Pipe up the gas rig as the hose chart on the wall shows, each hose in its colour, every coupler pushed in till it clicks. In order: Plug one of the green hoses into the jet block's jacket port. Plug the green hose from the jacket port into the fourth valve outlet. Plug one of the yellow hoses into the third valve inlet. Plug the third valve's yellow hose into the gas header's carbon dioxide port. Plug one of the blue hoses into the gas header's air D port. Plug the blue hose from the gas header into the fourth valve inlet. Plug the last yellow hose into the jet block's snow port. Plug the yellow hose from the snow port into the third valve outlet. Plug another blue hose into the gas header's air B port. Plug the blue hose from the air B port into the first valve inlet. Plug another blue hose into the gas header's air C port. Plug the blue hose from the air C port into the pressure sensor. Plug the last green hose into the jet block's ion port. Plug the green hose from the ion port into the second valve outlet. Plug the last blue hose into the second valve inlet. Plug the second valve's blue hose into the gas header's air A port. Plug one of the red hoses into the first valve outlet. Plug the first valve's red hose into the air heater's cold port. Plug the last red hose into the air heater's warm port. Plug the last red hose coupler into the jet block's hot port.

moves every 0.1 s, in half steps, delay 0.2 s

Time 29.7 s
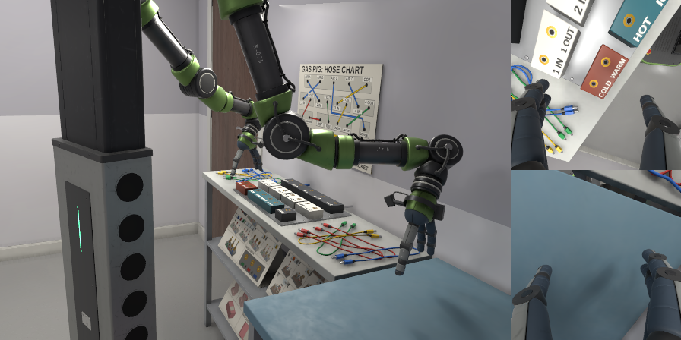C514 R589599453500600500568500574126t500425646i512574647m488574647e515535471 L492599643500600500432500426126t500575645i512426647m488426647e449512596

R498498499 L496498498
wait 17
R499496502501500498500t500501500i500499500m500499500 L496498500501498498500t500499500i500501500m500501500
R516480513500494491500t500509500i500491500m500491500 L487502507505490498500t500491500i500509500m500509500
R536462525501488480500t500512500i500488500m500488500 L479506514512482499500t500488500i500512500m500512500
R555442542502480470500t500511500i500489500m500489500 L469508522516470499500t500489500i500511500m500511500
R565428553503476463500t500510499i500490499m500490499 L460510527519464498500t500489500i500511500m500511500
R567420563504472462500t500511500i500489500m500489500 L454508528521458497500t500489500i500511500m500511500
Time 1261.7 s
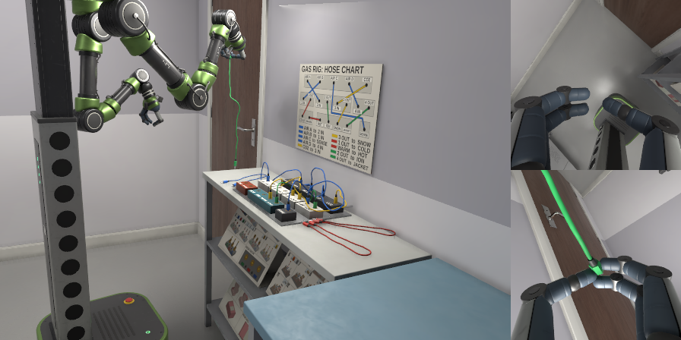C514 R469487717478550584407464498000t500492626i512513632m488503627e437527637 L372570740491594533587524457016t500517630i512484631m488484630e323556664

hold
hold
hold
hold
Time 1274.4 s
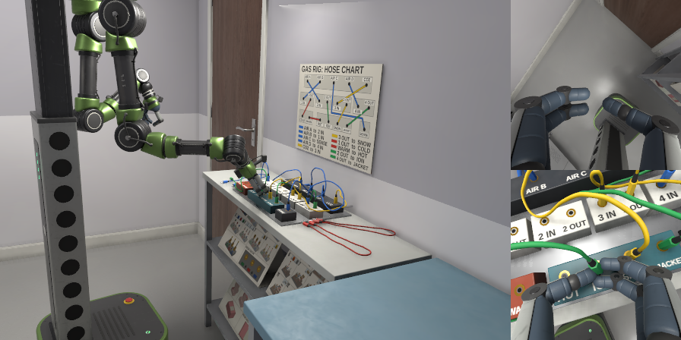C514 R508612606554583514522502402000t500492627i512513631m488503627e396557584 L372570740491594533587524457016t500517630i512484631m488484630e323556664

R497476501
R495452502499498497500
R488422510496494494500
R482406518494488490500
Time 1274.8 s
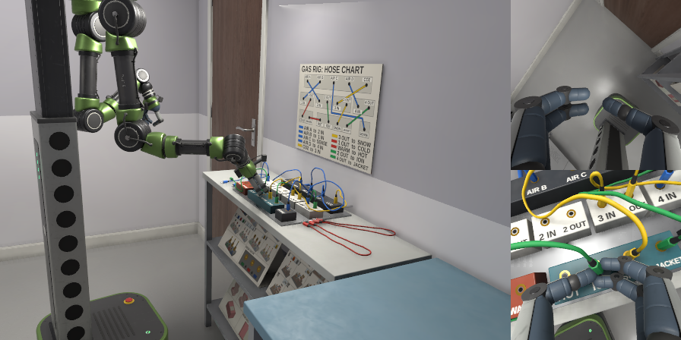C514 R508610606555583514522502402000t500492627i512513631m488503627e396557584 L372570740491594533587524457016t500517630i512484631m488484630e323556664

R473400531489482483500
R469402543485474477500
R466418554481466468500
R467436560476460463500
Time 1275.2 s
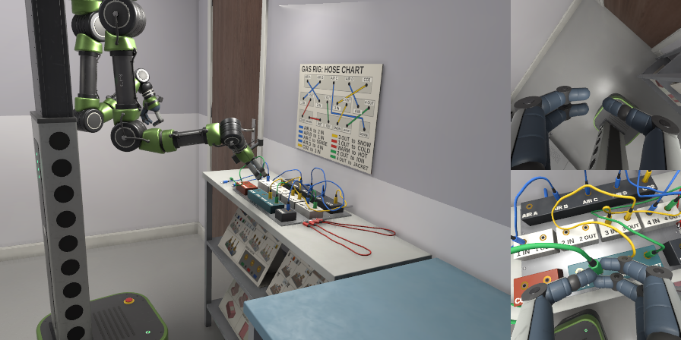C514 R506595609559580514528496404000t500492627i512513631m488503627e393557584 L372570740491594533587524457016t500517630i512484631m488484630e323556664

R471454561475456460500
R474464561474452458500
R474470559476452459500
R477474558476452459500
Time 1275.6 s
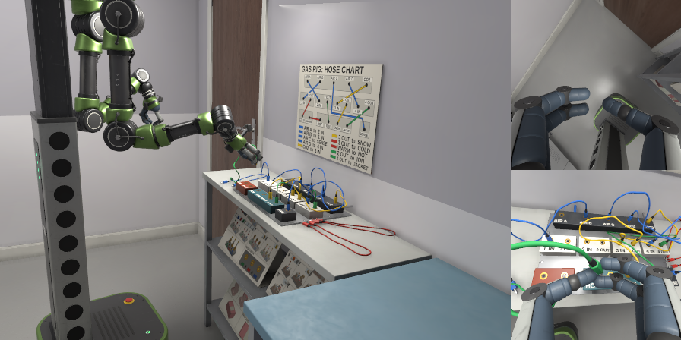C514 R501585619570569519546476414000t500493627i512513631m488503627e386557584 L372570740491594533587524457016t500517630i512484631m488484630e323556664

R477478558478452460500
R477480558478450460500
R478482556478450460500
R479484554477450461500
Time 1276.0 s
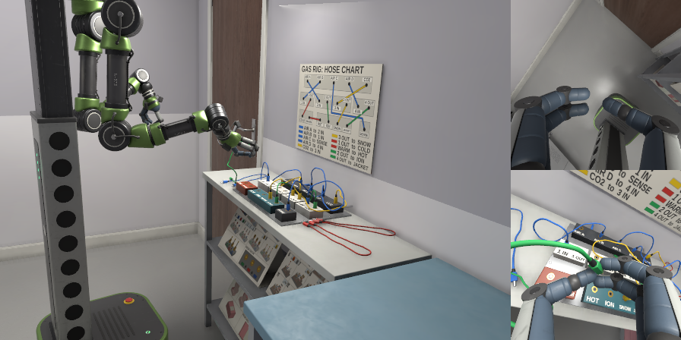C514 R498580629578554531559453434000t500493627i512513631m488503627e382557582 L372570740491594533587524457016t500517630i512484631m488484630e323556664

R481486555477448461500
R481488555479448462500
R483488556479448462500
R482492554479448462500
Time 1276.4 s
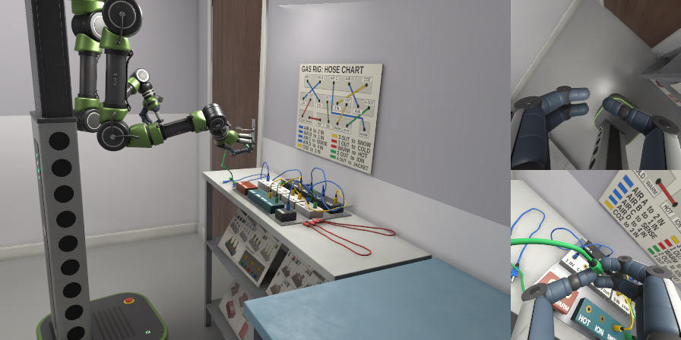C514 R495578639578542547561433459000t500493627i512513631m488503627e381557581 L372570740491594533587524457016t500517630i512484631m488484630e323556664

R484494553479448462500
R484496553481448463500
R486496554481448463500
R484498553481446463500
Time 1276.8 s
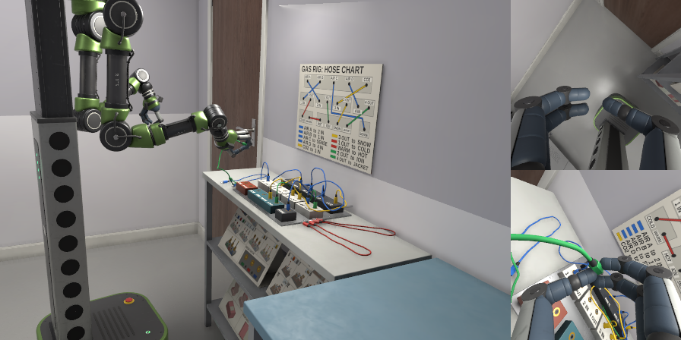C514 R492576649567532567552415488000t500493627i512513631m488503627e383557581 L372570740491594533587524457016t500517630i512484631m488484630e323556664

R485502551481446463500
R487502552482446464500
R487506552481446466500
R489506553481446466500
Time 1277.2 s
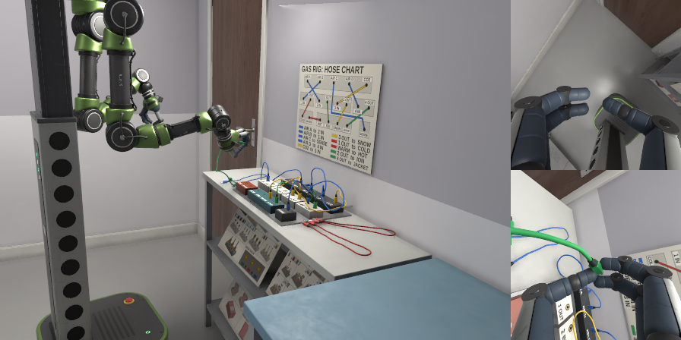C514 R489576659550527582533406511000t500493627i512513632m488503627e388557583 L372570740491594533587524457016t500517630i512484631m488484630e323556664

R489510553481444466500
R490512551482444464500
R489514553482444464500
R489516553481444466500
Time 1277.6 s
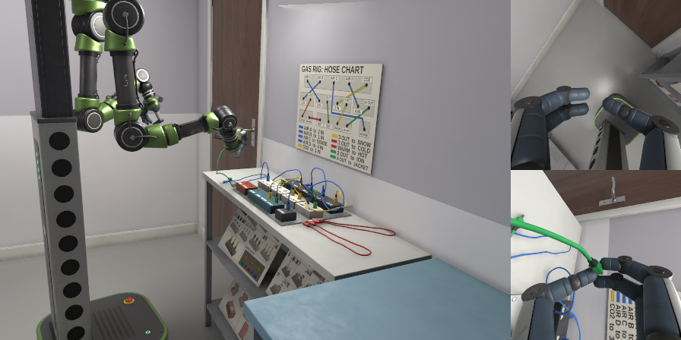C514 R487578667531528591511404526000t500493627i512513632m488503627e393557585 L372570740491594533587524457016t500517630i512484631m488484630e323556664

R489516553481446466500
R489520553483444467500
R489522553483444467500
R491524554483444467500
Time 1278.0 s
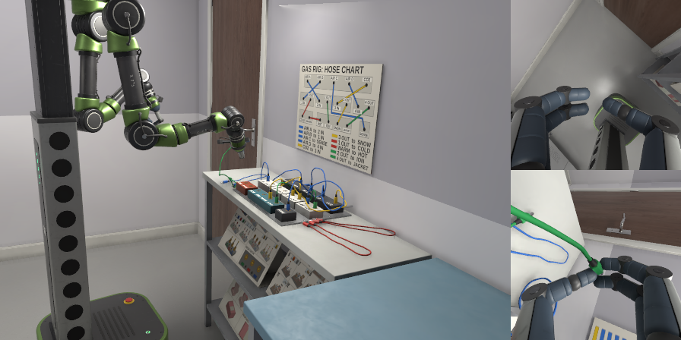C514 R485581676508534594482408535000t500493627i512513632m488503627e401557589 L372570740491594533587524457016t500517630i512484631m488484630e323556664

R492524555483444467500
R490526555483444467500
R490528555483444467500
R489530557483444467500
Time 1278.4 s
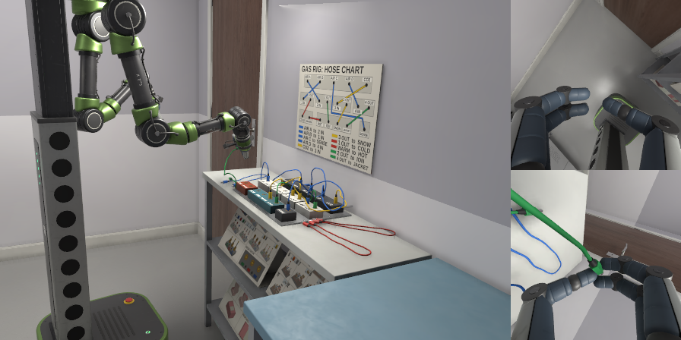C514 R483586686483544588452418531000t500493627i512513632m488503627e411554597 L372570740491594533587524457016t500517630i512484631m488484630e323556664

R490532560482444469500
R489534562482444469500
R487540565484442469500
R486548567485444468500
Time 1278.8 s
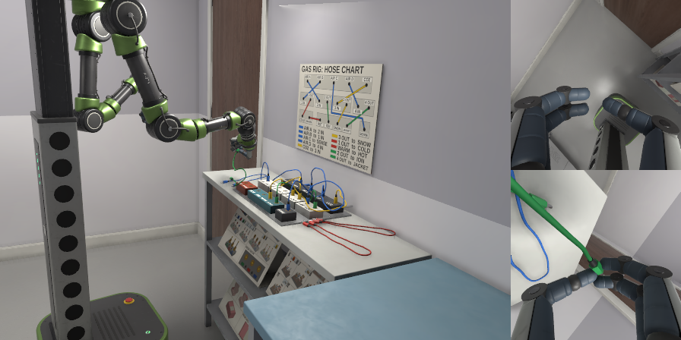C514 R481592695465557575430432519000t500493627i512513632m488503627e419551605 L372570740491594533587524457016t500517630i512484631m488484630e323556664

R487562570486446470500
R486576567486450470500
R488588559489454474500
R490596546489458477500
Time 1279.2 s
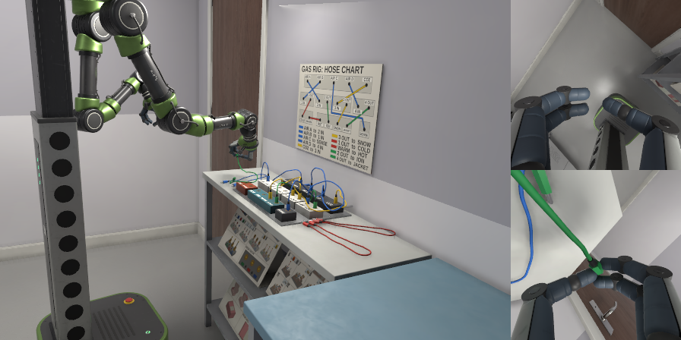C514 R479600705455568559417444502000t500493627i512513632m488503627e424547613 L372570740491594533587524457016t500517630i512484631m488484630e323556664

R494586529492466480500
R495570513492476485500
R496542503
R498522499498494495500
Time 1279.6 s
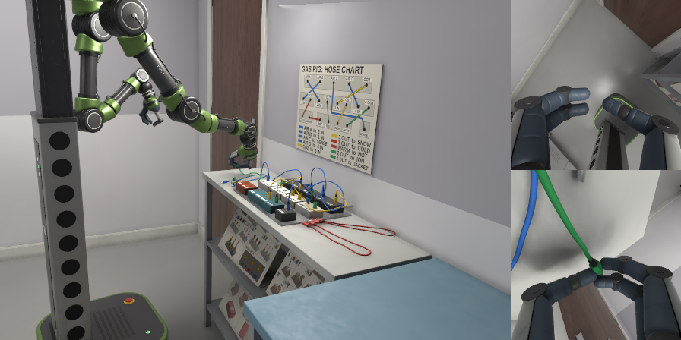C514 R478616712452577542412455483000t500493626i512513632m488503627e432537627 L372570740491594533587524457016t500517630i512484631m488484630e323556664

hold
hold
hold
hold
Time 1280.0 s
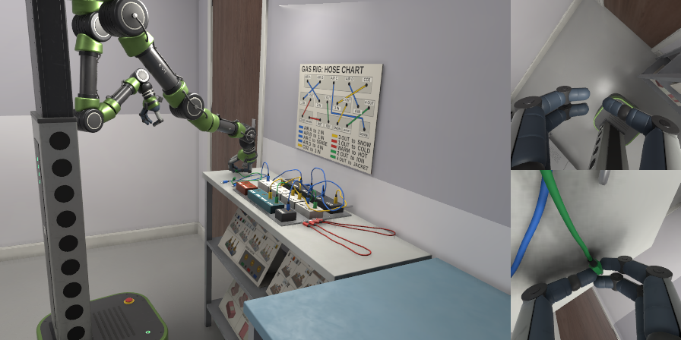C514 R478619713453578540412456481000t500493626i512513632m488503627e433535629 L372570740491594533587524457016t500517630i512484631m488484630e323556664

R498502499
R498506499
R499510497
R499508497
hold
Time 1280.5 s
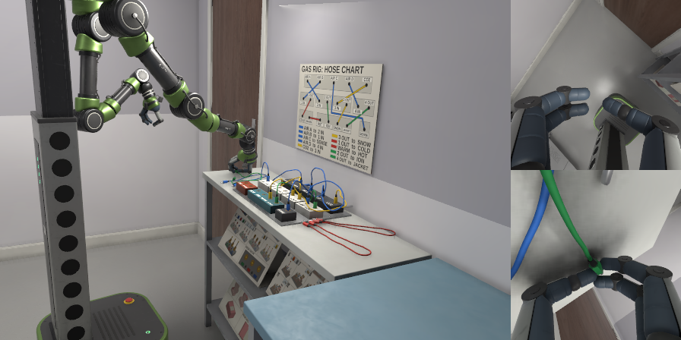C514 R478621713453578540412457481000t500493626i512513632m488503627e434534629 L372570740491594533587524457016t500517630i512484631m488484630e323556664

hold
hold
Rt500505497i500491496
Rt500502499i500497499
Rt500499500i500501500m500501500
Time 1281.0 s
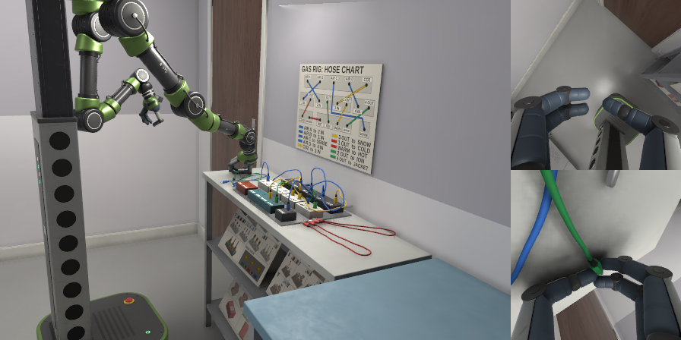C514 R478621713453578540412457481000t500493626i512513632m488503627e434534630 L372570740491594533587524457016t500517630i512484631m488484630e323556664

Rt500498500i500502499m500502500
Rt500496500i500502499m500504500
Rt500496500i500503499m500505500
Rt500493501i500503499m500509502
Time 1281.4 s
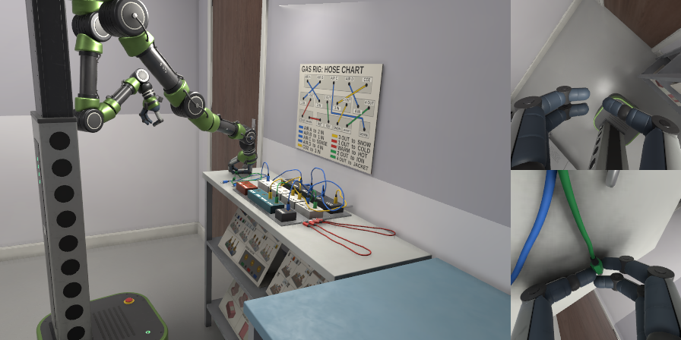C514 R478621713453578540412457481002t500491627i512516632m488504627e434534630 L372570740491594533587524457016t500517630i512484631m488484630e323556664

R499500497t500492503i500501499m500508503
Rt500492503i500498499m500507503
Rt500492504
Rt500492504
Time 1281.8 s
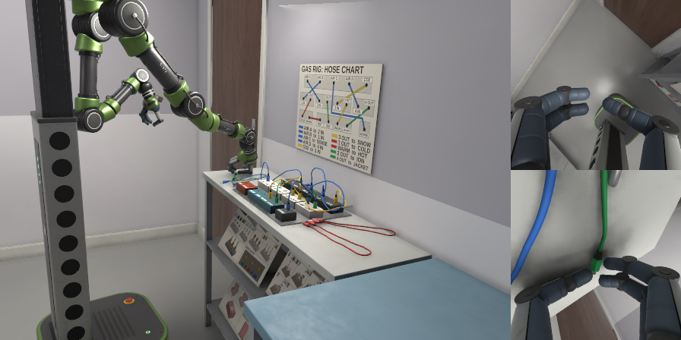C514 R478621713453578540412457481012t500486627i512518631m488513629e434534630 L372570740491594533587524457016t500517630i512484631m488484630e323556664

Rt500492505
Rt500491505
Rt500491505
R497504496t500491505
R497498496t500491505
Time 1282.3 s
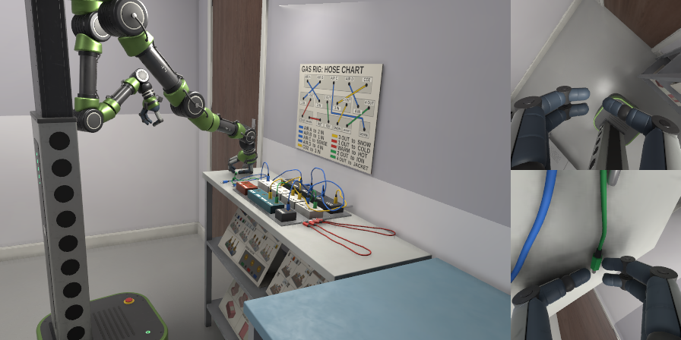C514 R478621713453579541412457481014t500484628i512516631m488515630e434534630 L372570740491594533587524457016t500517630i512484631m488484630e323556664

R497490496t500490506
R496482498
R498474499t500492504
R498474499500500500500t500495502
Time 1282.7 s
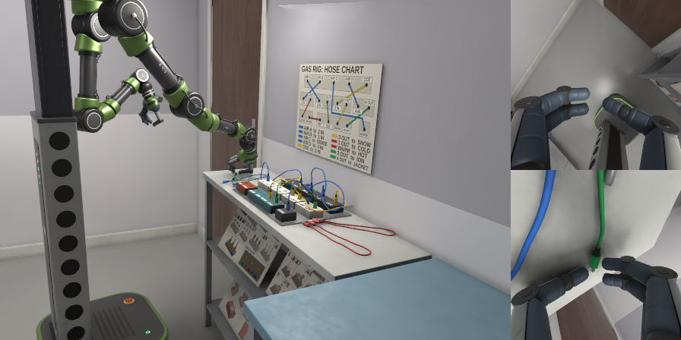C514 R478620713453579541412457481017t500481631i512516631m488515630e434534629 L372570740491594533587524457016t500517630i512484631m488484630e323556664

R497476496t500502499
R497484496t500507497
Rt500507496
Rt500505497
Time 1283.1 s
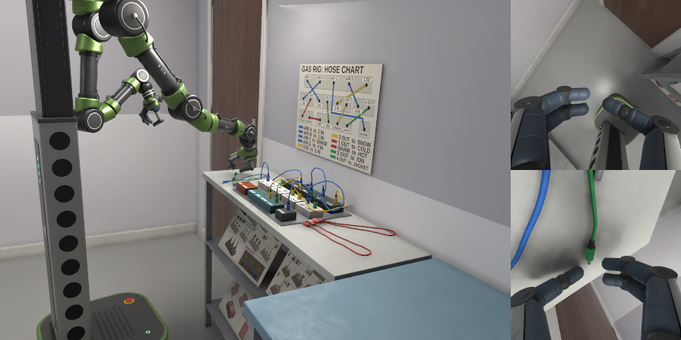C514 R478616713453579540412457482022t500476633i512516631m488515630e432537627 L372570740491594533587524457016t500517630i512484631m488484630e323556664

hold
hold
R498500495502514496500
R498504490504530493500
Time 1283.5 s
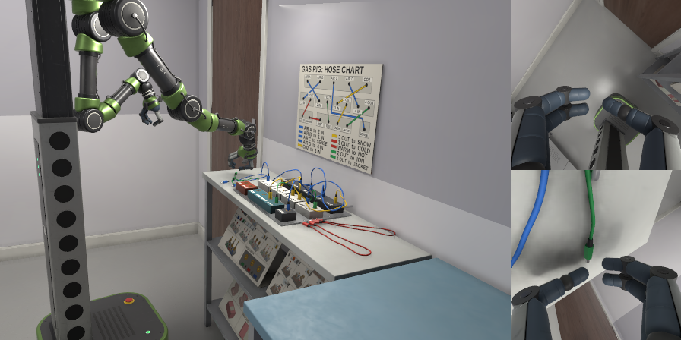C514 R478615713453579540412457482016t500482630i512516631m488515630e432537627 L372570740491594533587524457016t500517630i512484631m488484630e323556664

R497506487505542489500
R497506487506546488500
R497506489506546488500
R497508492506546488500
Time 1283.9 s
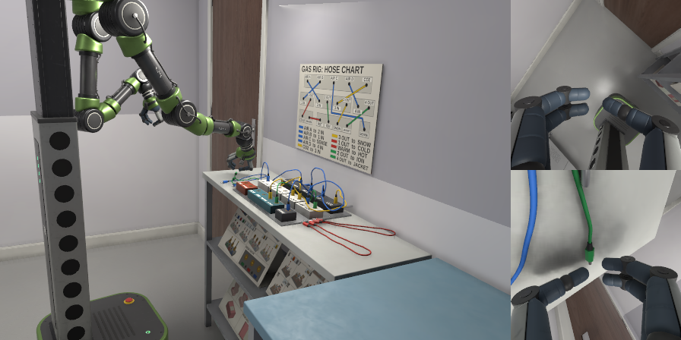C514 R478616712463579548408461495016t500482629i512516631m488515630e427541623 L372570740491594533587524457016t500517630i512484631m488484630e323556664

R497510492506546488500
R496510494506546488500
R496510494506546488500
R496508495508544488500
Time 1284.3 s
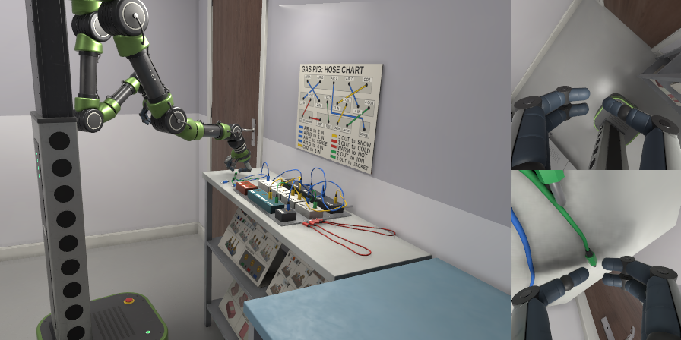C514 R479618711483580558407467518016t500482629i512516631m488515630e419547617 L372570740491594533587524457016t500517630i512484631m488484630e323556664

R497510496506532492500
R498510499
R500508500
R500504500501502498500
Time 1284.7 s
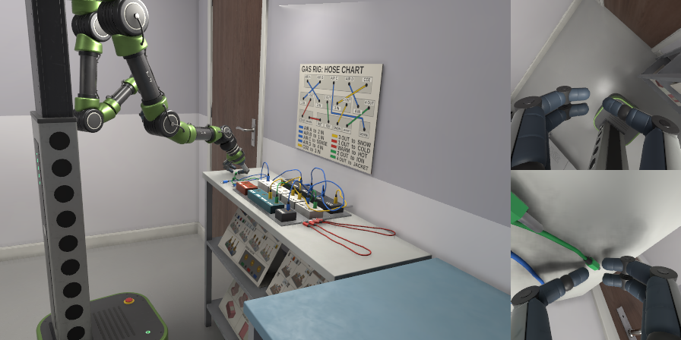C514 R478620710501578563412471538016t500482629i512516631m488515630e413550614 L372570740491594533587524457016t500517630i512484631m488484630e323556664

hold
hold
hold
R499500497499500502500t500504500i500496500m500496500
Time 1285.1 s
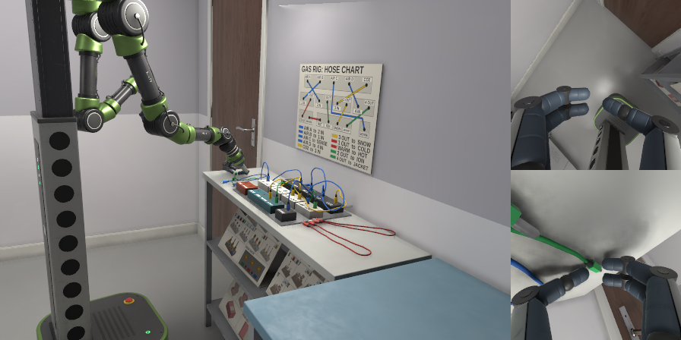C514 R479620710503578563412472539016t500483629i512516631m488515630e413550614 L372570740491594533587524457016t500517630i512484631m488484630e323556664

R499500497500500504500t500505500i500495500
R501502498i500495500m500495500
R501502498501500507500t500505500i500495500m500495500
R501502498501500507500t500505500i500495500m500495500
R502502496501500507500t500499500i500500499m500495500
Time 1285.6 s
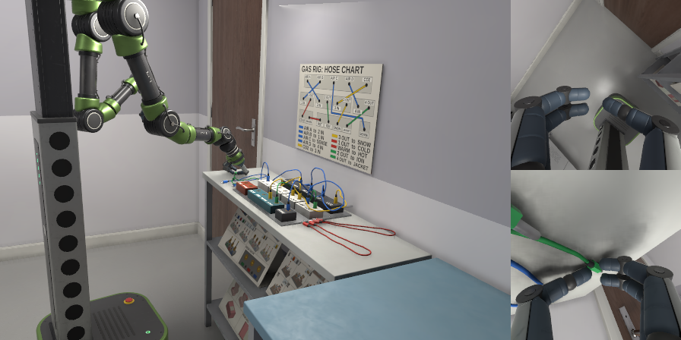C514 R479621710502578563413470539007t500487629i512512631m488511630e414550615 L372570740491594533587524457016t500517630i512484631m488484630e323556664

Ri500500499m500495500
Rt500502499i500497498m500500499
hold
hold
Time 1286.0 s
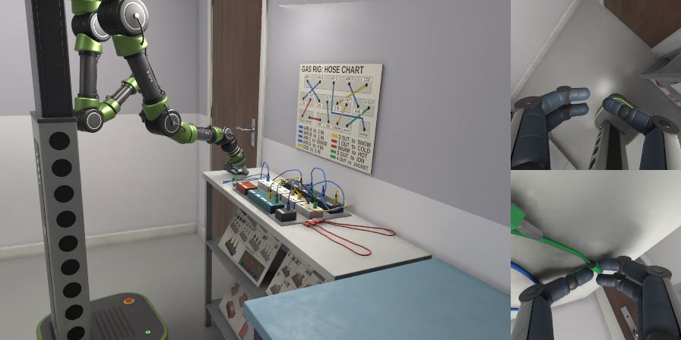C514 R479621710499577563414467539004t500488629i512512631m488506630e414549615 L372570740491594533587524457016t500517630i512484631m488484630e323556664

Rm500501500
hold
R498502499
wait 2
Rt500502499i500495498m500499500
Rt500506497i500493497m500497499
Rt500509494i500490495m500494497
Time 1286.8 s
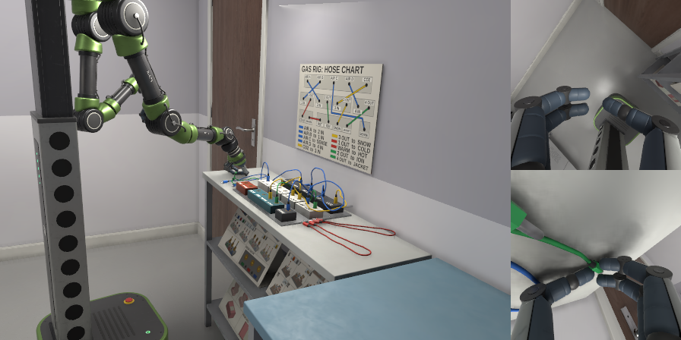C514 R479621710499577563414467539003t500489629i512513631m488507629e415549615 L372570740491594533587524457016t500517630i512484631m488484630e323556664

R498500499t500510494i500489495
R498494499t500508495
R498488499t500506497i500488494
R498478499i500487493m500498499
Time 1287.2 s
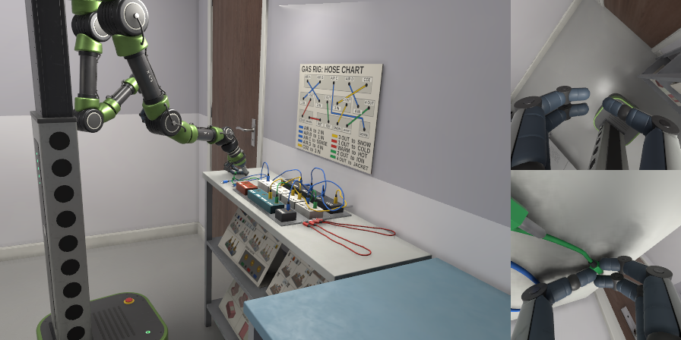C514 R479621710499578563414467539000t500493627i512513631m488503627e415549615 L372570740491594533587524457016t500517630i512484631m488484630e323556664

R498470499
R497470496
R498474499
R499484497
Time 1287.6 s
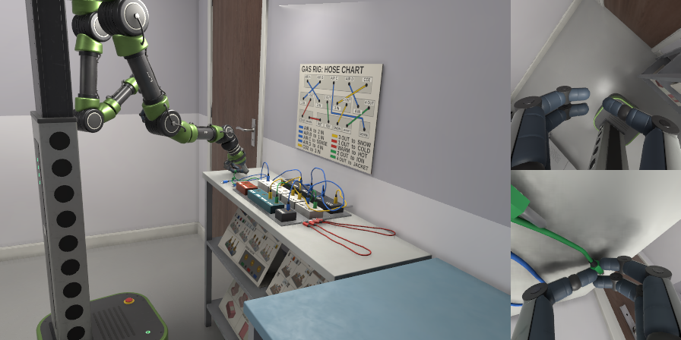C514 R479618710499578563414467539000t500493627i512513632m488502627e414550614 L372570740491594533587524457016t500517630i512484631m488484630e323556664

R500490500
hold
hold
Rt500505498i500486492m500498499
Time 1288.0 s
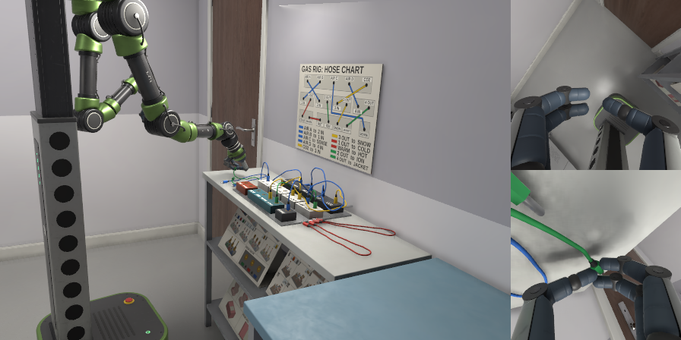C514 R479615710499577563414467539000t500493627i512513632m488502627e414550614 L372570740491594533587524457016t500517630i512484631m488484630e323556664

hold
hold
R499514497
R499528497
R499532497
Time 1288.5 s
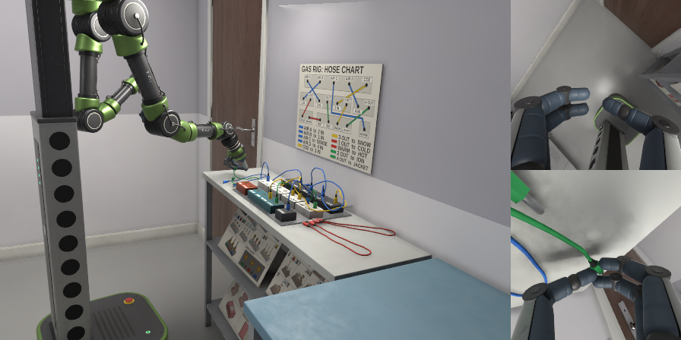C514 R479615710499577563414467539000t500493627i512512632m488502627e414550614 L372570740491594533587524457016t500517630i512484631m488484630e323556664

R499524497
hold
hold
Ri500486490
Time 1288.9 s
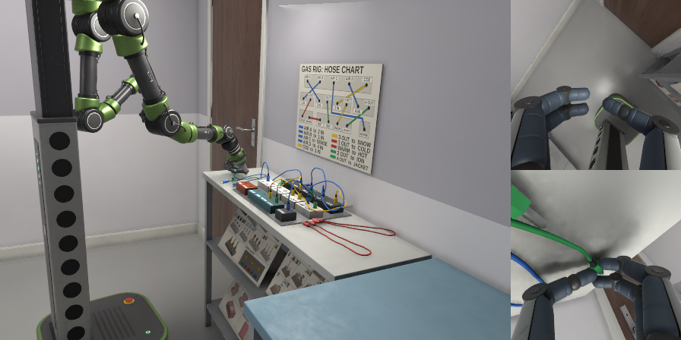C514 R479620710499577563414467539000t500493627i512512632m488502627e414549615 L372570740491594533587524457016t500517630i512484631m488484630e323556664

hold
R498500499
hold
hold
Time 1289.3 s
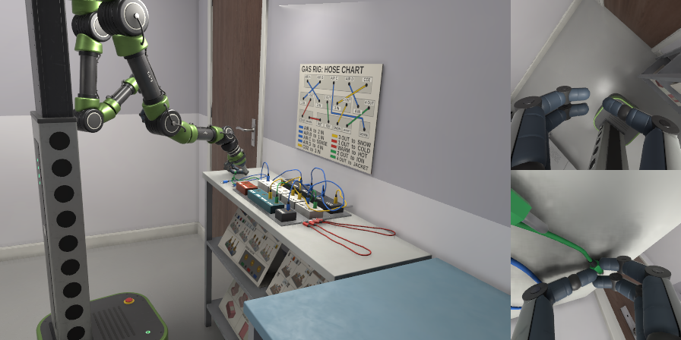C514 R479620710499577563414467539000t500493627i512512632m488502627e414549615 L372570740491594533587524457016t500517630i512484631m488484630e323556664

Rt500503499i500492495
Rt500501500i500499500m500499500
Rt500498500i500501500m500502500
Rt500497500i500503500m500503500
